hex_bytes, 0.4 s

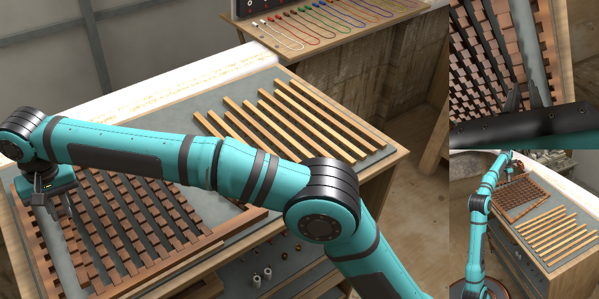R -377 702 571, 1 100 -1, -87 0 -49, 17. Camera 788, -1 67 74, 100 2 0

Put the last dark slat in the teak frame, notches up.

8248AB9048157F678DFEE
